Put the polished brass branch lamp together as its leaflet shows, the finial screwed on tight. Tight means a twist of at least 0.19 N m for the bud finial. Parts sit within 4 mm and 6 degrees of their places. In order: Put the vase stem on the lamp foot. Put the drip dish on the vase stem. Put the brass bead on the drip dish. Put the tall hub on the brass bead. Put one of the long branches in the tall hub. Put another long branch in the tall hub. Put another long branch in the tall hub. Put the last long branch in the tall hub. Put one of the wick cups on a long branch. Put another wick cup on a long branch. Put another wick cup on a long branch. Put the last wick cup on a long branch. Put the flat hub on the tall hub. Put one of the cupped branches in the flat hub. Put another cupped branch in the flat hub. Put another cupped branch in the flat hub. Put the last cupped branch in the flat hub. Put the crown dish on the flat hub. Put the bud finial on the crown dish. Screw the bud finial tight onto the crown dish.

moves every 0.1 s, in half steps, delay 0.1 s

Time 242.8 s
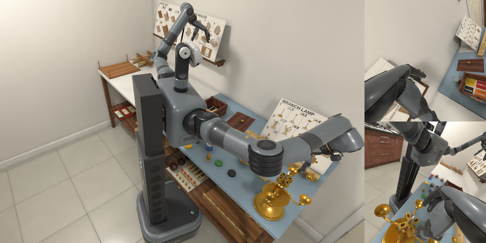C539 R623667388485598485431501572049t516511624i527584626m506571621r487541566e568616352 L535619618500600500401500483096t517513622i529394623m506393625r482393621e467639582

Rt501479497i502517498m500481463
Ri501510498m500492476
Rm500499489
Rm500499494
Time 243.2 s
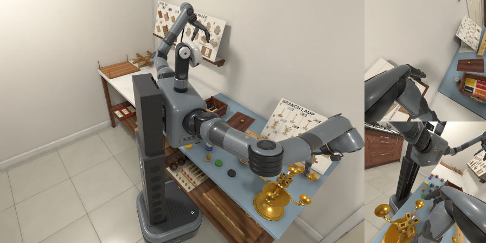C539 R623667388485598485431500572070t517488622i529605624m506545580r487541566e568616352 L535619618500600500401500483096t517513622i529394623m506393625r482393621e467639582

hold
hold
R500478503500516500500t500509502i500498501
R503456505501534498500t499515502i499493501
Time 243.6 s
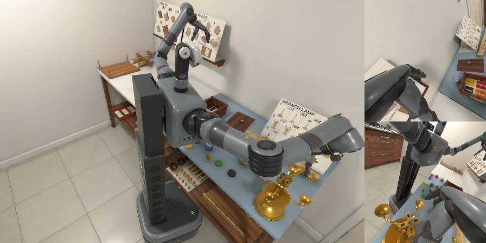C539 R623667388485598485431501572071t517487622i529605624m506544575r487541566e568616352 L535619618500600500401500483096t517513622i529394623m506393625r482393621e467639582

R507440513501546498500t500517498i499489501
R513436523501554498500t500514492i499488500
R522438537502558497500t500512485i499489494
R527446549502562497500t500511487i499489488
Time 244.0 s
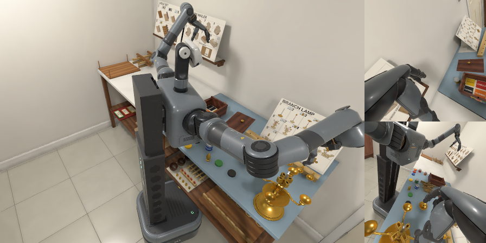C539 R625654392483598492463501593043t517508618i528591625m506544575r487541566e564615350 L535619618500600500401500483096t517513622i529394623m506393625r482393621e467639582

R531458560501562498500t500510492i499489485
R536468564502562497500t500511498i499490490
R538480568501562496500t500512500i499489496
R538486568501562496500t500509500i499490499
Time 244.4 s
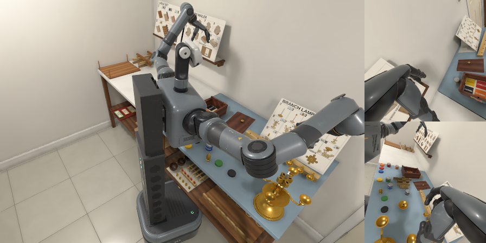C539 R633646405483599501508501600021t517522608i527575609m506544575r487541566e562614349 L535619618500600500401500483096t517513622i529394623m506393625r482393621e467639582

R542494566501562496500t500503500i499494500
R549502564501562496500t501499498i500497498m500500498r500500499
R554512560498562496500t500493500i500498500m500500499r500500501
R556522555498562496500t500499500i500496500r500500501e519494512
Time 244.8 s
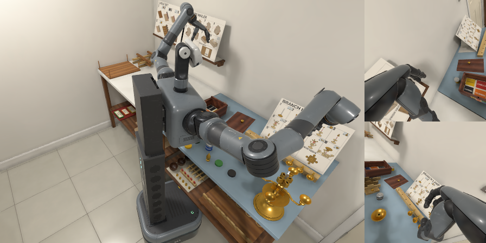C539 R643645420487599508552500585012t518527607i526567608m506544574r487541566e563614350 L535619618500600500401500483096t517513622i529394623m506393625r482393621e467639582

R559532544498562496500t500502501m500500501e520494513
R560538534498562496500t500504500e525496517
R558546523497560495500t500502499i500498499
R558552517497558495500t500508497i499492497m500500498r500500497
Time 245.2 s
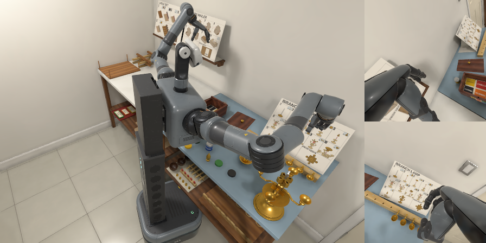C539 R656651428492599511585501553010t518527608i525564609m506544575r487541567e568613353 L535619618500600500401500483096t517513622i529394623m506393625r482393621e467639582

R553560516497558498500t500501500i500500501m500499500r500499500
R549564516497560498500t500503499i500497499m500500499r500500499
R540568517494562498500t499498502i500504502m500500501r500500501
R534574519494562498500
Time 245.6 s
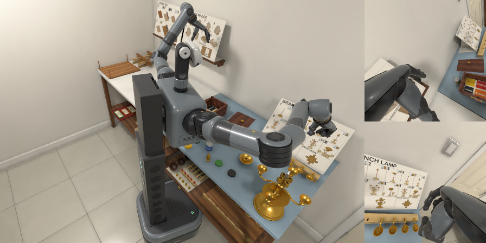C539 R667663432498599511599500512004t518531606i525560608m506544574r487540566e576614359 L535619618500600500401500483096t517513622i529394623m506393625r482393621e467639582

R525578523494562498500t500498501
R517582524496562499500i500501500e554512560
R506582525496562499500
R500580526496562499500
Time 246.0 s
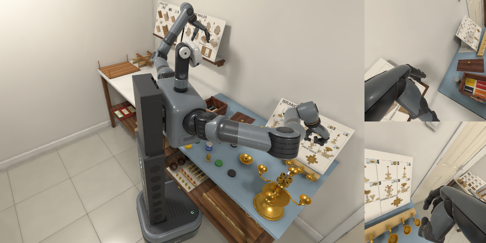C539 R672678436502600508596501471007t517530608i525563609m506544575r487540566e588617369 L535619618500600500401500483096t517513622i529394623m506393625r482393621e467639582

R493582525494564501500
R490580525496564502500
R489580527496562502500
R489584527496558502500e533542587
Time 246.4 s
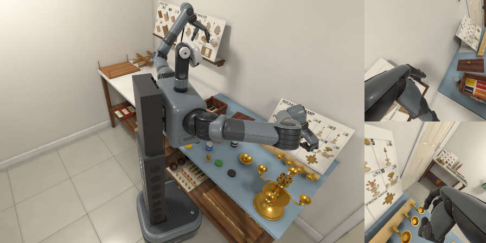C539 R671697442504600504568500427008t517529608i525563609m506544575r487540566e598623385 L535619618500600500401500483096t517513622i529394623m506393625r482393621e467639582

R489592524497542500500e523546571
R491598521498524499500e515552555
R492592514500512500500
R495572509
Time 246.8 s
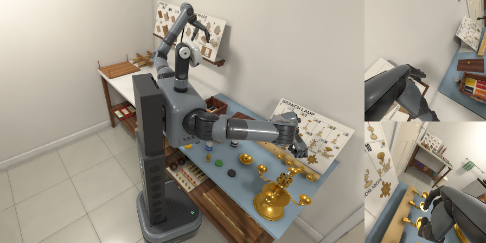C539 R669715446504600501546499411008t517529608i525563609m506544575r487540566e604634400 L535619618500600500401500483096t517513622i529394623m506393625r482393621e467639582

R498540503
hold
R500500500
hold
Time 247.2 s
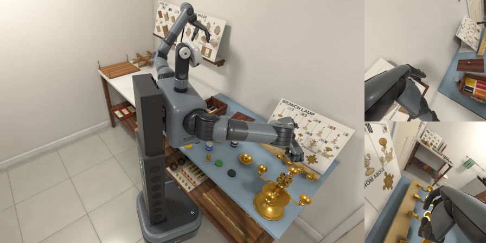C539 R669725448504600501544499410008t517529608i525563609m506544575r487540566e605640404 L535619618500600500401500483096t517513622i529394623m506393625r482393621e467639582

R503502500
R513514506
R523528510
R523532510
R515532507500498500500
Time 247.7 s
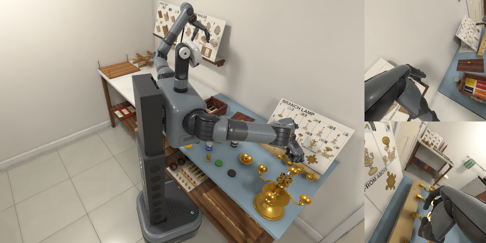C539 R671728449504600501545499411008t517529608i525563609m506544575r487540566e605642407 L535619618500600500401500483096t517513622i529394623m506393625r482393621e467639582

R508528503
R503524500
R501514498
R500504500
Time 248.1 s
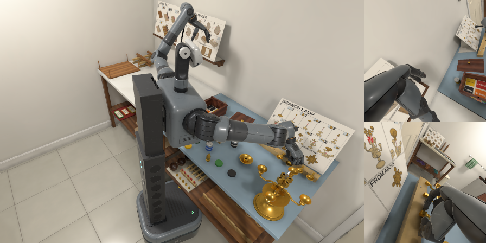C539 R673734450504600501545499411008t517529608i525563609m506544575r487540566e605647410 L535619618500600500401500483096t517513622i529394623m506393625r482393621e467639582

hold
Rt500503500i500497500
Rt500505500i500495500
Rt500505500
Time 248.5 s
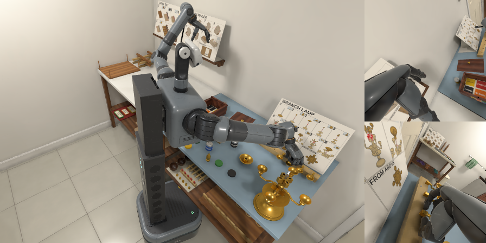C539 R674734450504600501545499411007t517530608i525562609m506544575r487540567e605647410 L535619618500600500401500483096t517513622i529394623m506393625r482393621e467639582

Ri500495500
Rt500497500i500495500
Ri500495500
Rt501503498i500497498
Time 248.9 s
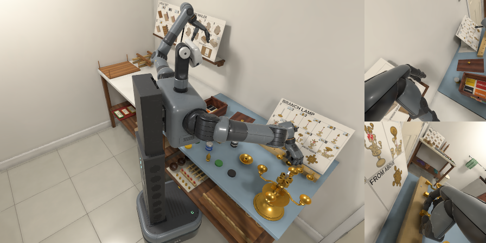C539 R673734450504600501545499411000t517534608i525557609m506544575r487540567e605647410 L535619618500600500401500483096t517513622i529394623m506393625r482393621e467639582

Rt501512495i499491494m500500497r500500498
Rt502518491i499486489r500500497
Rt503518491i499484488m500500497
Rt503519491i499482488m500500497r500500497
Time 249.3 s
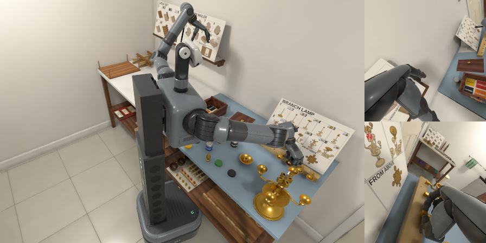C539 R674735449504600501545499411000t517534607i525555609m506544573r487541566e605647410 L535619618500600500401500483096t517513622i529394623m506393625r482393621e467639582

R499502502500500500500m500500497r500500497
Ri499482487m500500497r500500497
Rt503518490m500500497r500500497
hold
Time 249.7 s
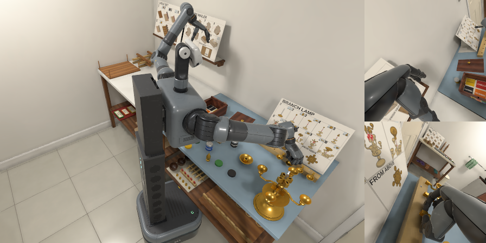C539 R674734449504600501545499411000t517535607i525556609m506544569r487541561e605647411 L535619618500600500401500483096t517513622i529394623m506393625r482393621e467639582

R500500500m500500497r500501497
R498484499
R498468499e503476492
R498454499m500501498r500501499e503464492
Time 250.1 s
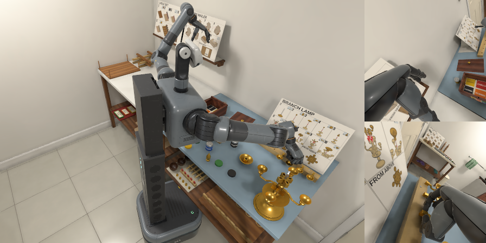C539 R674733449503600501545499411000t517535607i525556609m506544565r487542558e605647410 L535619618500600500401500483096t517513622i529394623m506393625r482393621e467639582

R494446498e501464483
R479422488e498450458
R466396476e494434439
R455388467500490500500e483428418
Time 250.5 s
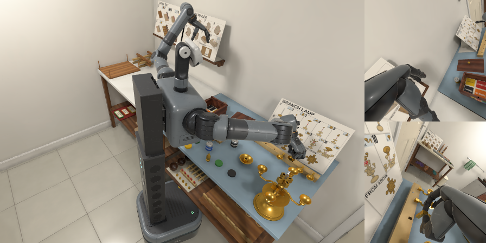C539 R671721449504600501546499411000t517535607i525556609m506545564r486542557e605638405 L535619618500600500401500483096t517513622i529394623m506393625r482393621e467639582

R449400465499476502500e474434413
R455418470499458502500
R466438476499444502500
R472450481499436502500
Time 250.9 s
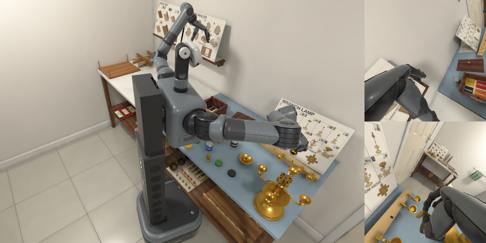C539 R662700442504600501561499420000t517535607i525556609m506545563r486542557e599624387 L535619618500600500401500483096t517513622i529394623m506393625r482393621e467639582

R472454481499436502500
R469454481499436502500
R468452482499436502500
R467454484502436501500
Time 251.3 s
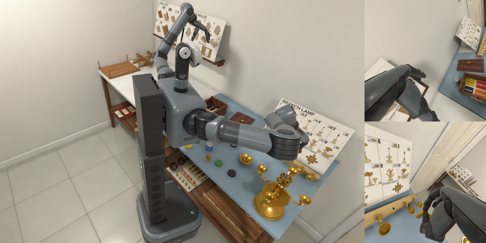C539 R654688438503600502593498463000t517535607i525556609m506545563r486542557e588619369 L535619618500600500401500483096t517513622i529394623m506393625r482393621e467639582

R466456486502436501500
R463458486500436500500
R463458486500436500500
R460460489499436502500
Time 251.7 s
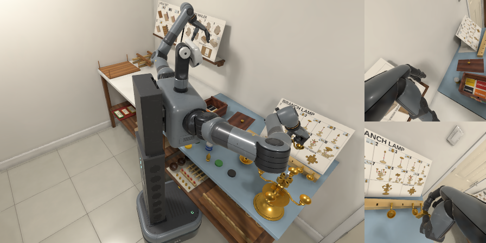C539 R646679435502600503599498510000t517535607i525556609m506545563r486542557e574617355 L535619618500600500401500483096t517513622i529394623m506393625r482393621e467639582

R459464491500438503500
R457468494502440501500
R455470495500440500500
R456476498499442502500
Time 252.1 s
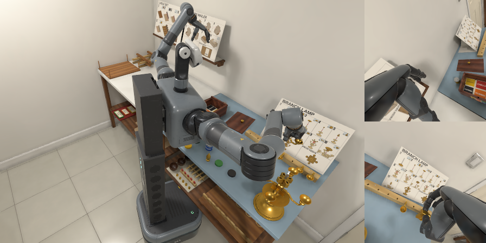C539 R638672433500600503587498549000t517535607i525556609m506545563r486542557e561617348 L535619618500600500401500483096t517513622i529394623m506393625r482393621e467639582

R453480501500442503500
R450482502500440503500
R447482499499438502500
R448484492499436502500
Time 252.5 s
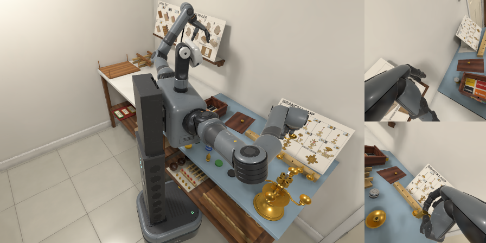C539 R627667433499600502553498585000t517535607i525556609m506545563r486542557e555617346 L535619618500600500401500483096t517513622i529394623m506393625r482393621e467639582

R450484483500436503500
R458486469500434503500
R471488457500434503500
R485490448500434503500
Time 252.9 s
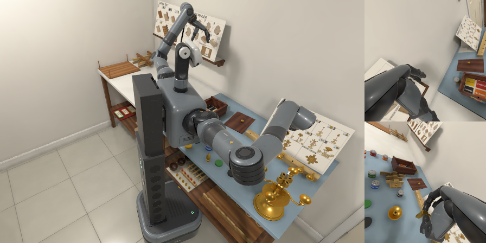C539 R618664430499600502514499599000t517535607i525556609m506545563r486542557e552617345 L535619618500600500401500483096t517513622i529394623m506393625r482393621e467639582

R496492443499436502500
R505496442498436503500
R510500442498434503500
R513502444498434503500
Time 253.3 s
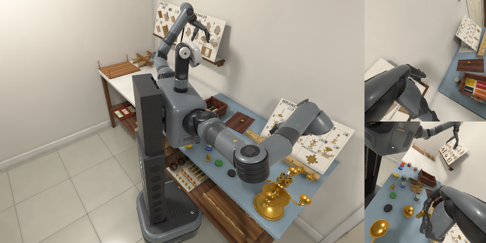C539 R616663416499600501461499592000t517535607i525556609m506545563r486542557e556616346 L535619618500600500401500483096t517513622i529394623m506393625r482393621e467639582

R513506444499434502500
R513512444499434502500e539486525
R512518449497436500500
R512524456497438500500
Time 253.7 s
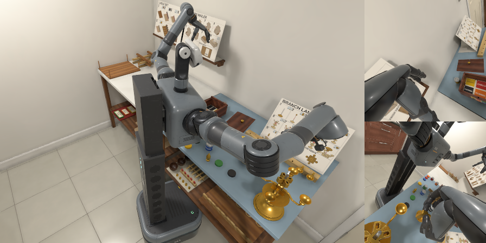C539 R619665406498600501426498567000t517535607i525556609m506545563r486542557e564614350 L535619618500600500401500483096t517513622i529394623m506393625r482393621e467639582

R508536463496444502500
R505544474496458502500
R504546482497472500500
R502530491497484500500
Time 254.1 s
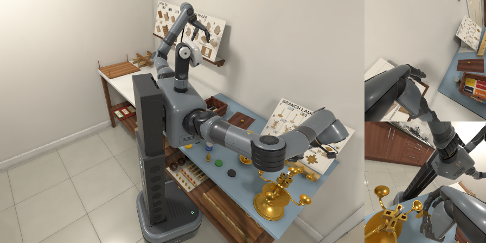C539 R620673397498600499405498531000t517535607i525556609m506545563r486542557e569613354 L535619618500600500401500483096t517513622i529394623m506393625r482393621e467639582

R500510497t505518490i499481485
hold
hold
R497506478503500502500
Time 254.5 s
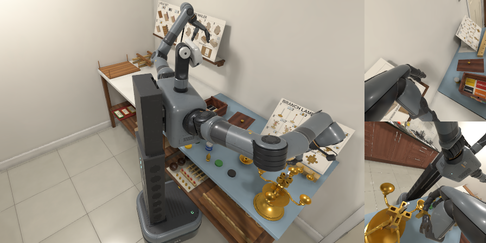C539 R621676397498600498404499526000t517535607i525555609m506545563r486542557e571614355 L535619618500600500401500483096t517513622i529394623m506393625r482393621e467639582

R497512459506498505500
R498512468
R497508488
R498506499
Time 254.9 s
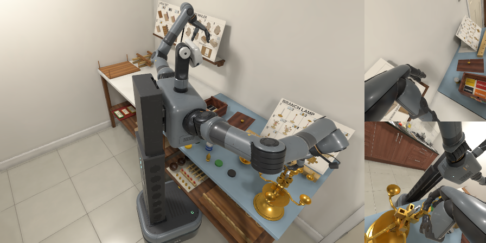C539 R620678391496600501403496526000t517535607i525555609m506545563r486542557e569615353 L535619618500600500401500483096t517513622i529394623m506393625r482393621e467639582

R500506503
hold
hold
R498500499
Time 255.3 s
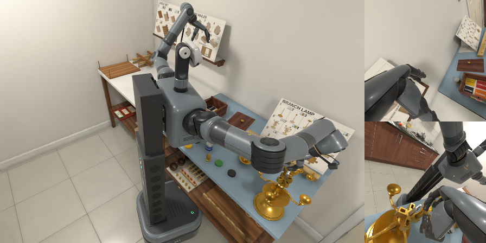C539 R620679391496600501403496526000t517535607i525555609m506545563r486542557e569615353 L535619618500600500401500483096t517513622i529394623m506393625r482393621e467639582

hold
hold
R500504500
R500508500
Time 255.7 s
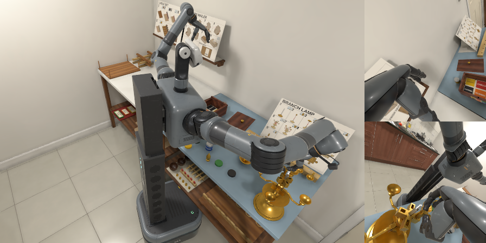C539 R620679391496600501403496526000t517535607i525555609m506545563r486542557e569615353 L535619618500600500401500483096t517513622i529394623m506393625r482393621e467639582

R500510500
R500510500
R500510500
R500510500
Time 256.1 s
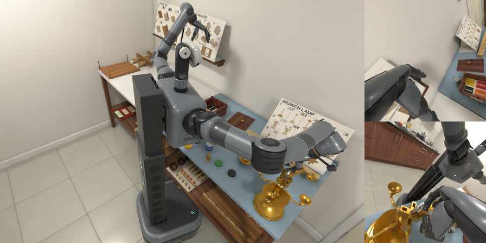C539 R620681391496600501403496526000t517535607i525555609m506545563r486542557e570615353 L535619618500600500401500483096t517513622i529394623m506393625r482393621e467639582

R498510499
R498512499
R500512500
R500508500
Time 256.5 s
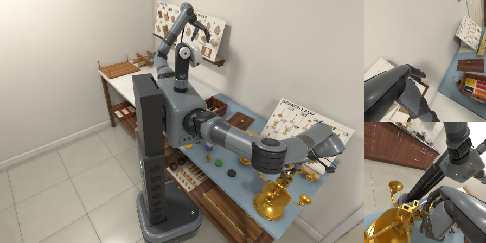C539 R620684391496600501403496525000t517535607i525555609m506545563r486542557e570616353 L535619618500600500401500483096t517513622i529394623m506393625r482393621e467639582

R500498500 B500500500
hold
R500500500
hold
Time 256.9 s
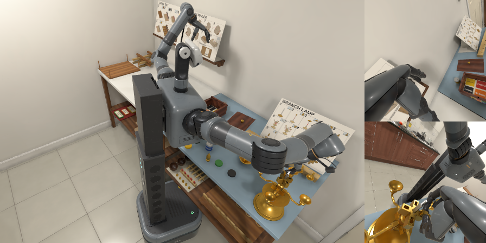C539 R620684391496600501403496525000t517535607i525555609m506545563r486542557e570616353 L535619618500600500401500483096t517513622i529394623m506393625r482393621e467639582

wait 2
Rt503513494i499486491
Rt501504499i500496498
Rt500499500i500501500
Rt500498500
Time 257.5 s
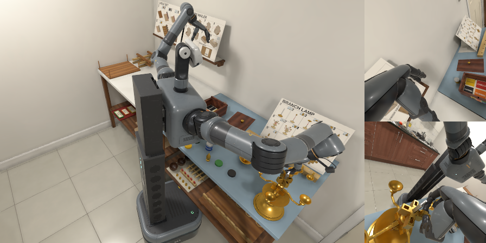C539 R620684391496600501403496526000t517535607i525555609m506545563r486542557e570616353 L535619618500600500401500483096t517513622i529394623m506393625r482393621e467639582

Rt500498500i500502500
Rt500498500i500503500
Rt500495501i500507500m500499502r500499502
Rt500496500i500505500m500500506r500499505
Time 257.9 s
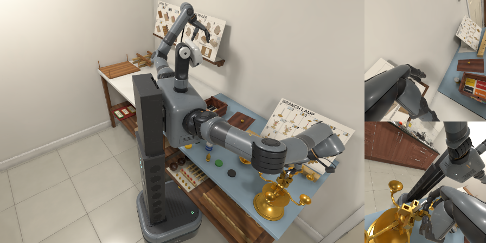C539 R620684391496600501403496526002t517533607i525558609m506545563r486542557e570616353 L535619618500600500401500483096t517513622i529394623m506393625r482393621e467639582

R500500500t500498500m500500506r500499505
Rt500501500m500500506r500499506
Rm500500505r500499505
Rm500499504
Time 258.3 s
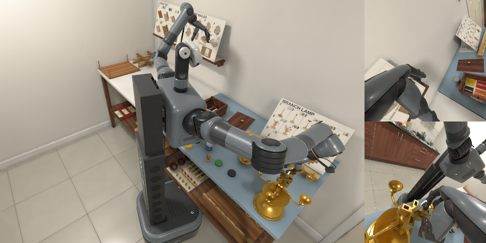C539 R620684391496600501403496526008t517529608i525563609m506544570r487541563e570616353 L535619618500600500401500483096t517513622i529394623m506393625r482393621e467639582

hold
Rm500500502
Rm500500501
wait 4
R502480504
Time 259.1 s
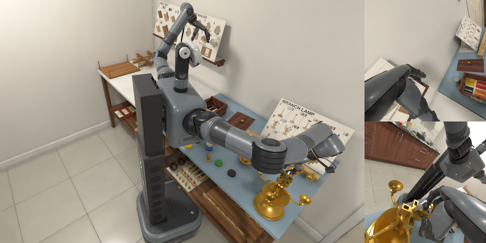C539 R620684391496600501403496526007t517530608i525563609m506544575r487540566e570616353 L535619618500600500401500483096t517513622i529394623m506393625r482393621e467639582

R503458510
R503448512
R502448514499504502500t500499500
R503446515499524502500
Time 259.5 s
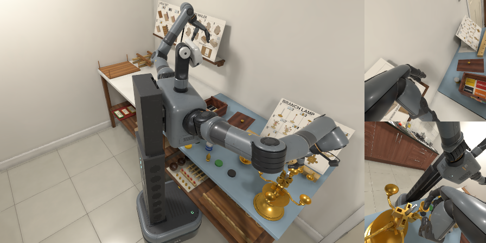C539 R620677393496600501403496526007t517530608i525563609m506544575r487540566e570615354 L535619618500600500401500483096t517513622i529394623m506393625r482393621e467639582

R508444519500546500500
R511442521500558500500
R513444526500562500500
R518450532502562501500
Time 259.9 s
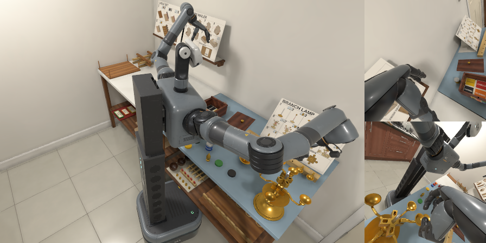C539 R622665397496600501415496552007t517529608i525563609m506544575r487540566e567614352 L535619618500600500401500483096t517513622i529394623m506393625r482393621e467639582

R525458540502562501500
R531468545500562500500
R534478547500562500500
R539490548500562500500
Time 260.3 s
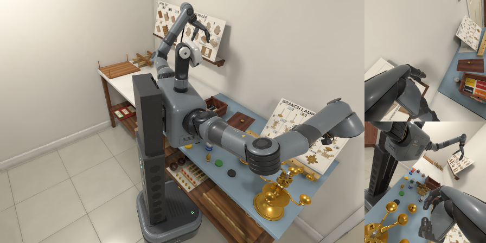C539 R628655406497600503453496588007t517529608i525563609m506544575r487540566e565614351 L535619618500600500401500483096t517513622i529394623m506393625r482393621e467639582

R540500549500562500500
R541508548500560500500
R547512544500562500500
R549516538498562499500
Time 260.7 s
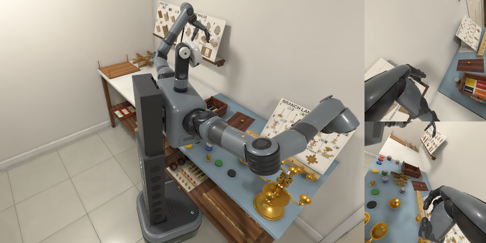C539 R637655417497600503497497600007t517529608i525563609m506544575r487540566e565614351 L535619618500600500401500483096t517513622i529394623m506393625r482393621e467639582

R551520532500562497500
R553524526500562497500
R555528520500562500500e508496506
R556532513500560500500e509494507
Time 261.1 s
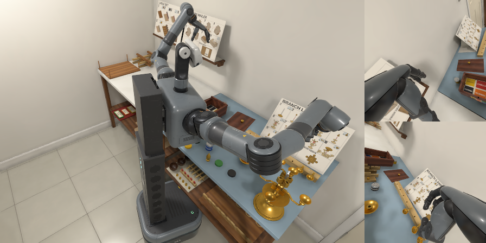C539 R649659423498600503543498590007t517529608i525563609m506544575r487540566e566614352 L535619618500600500401500483096t517513622i529394623m506393625r482393621e467639582

R555532505500560497500
R551534500498558499500
R550534498498556499500
R548536497498556499500
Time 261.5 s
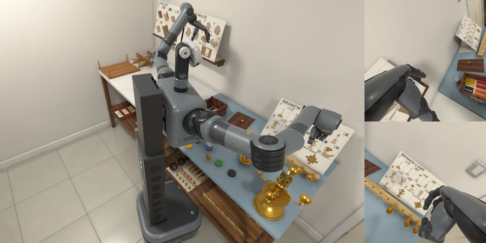C539 R660665424499600504577498564007t517529608i525563609m506544575r487540566e569613354 L535619618500600500401500483096t517513622i529394623m506393625r482393621e467639582

R545540495498556499500
R542542495498556499500
R541546497498556499500e533500529
R540550498498558499500e538500535
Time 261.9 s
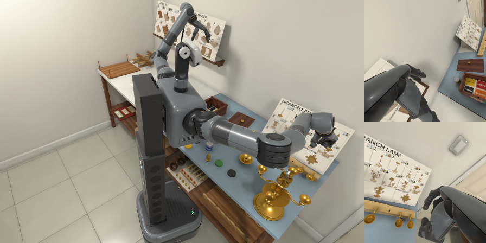C539 R670673423500600504596499526007t517529608i525563609m506544575r487540566e575614357 L535619618500600500401500483096t517513622i529394623m506393625r482393621e467639582

R538552500498560499500e543506539
R536558500498562499500e547510544
R533560500498562499500e549510554
R527560501498562499500
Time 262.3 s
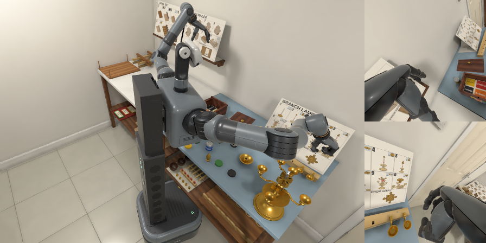C539 R678684423502600504598499482007t517529608i525563609m506544575r487540566e584615366 L535619618500600500401500483096t517513622i529394623m506393625r482393621e467639582

R524560501498562499500
R522562502498562499500
R520564503498562499500
R519562502500562500500
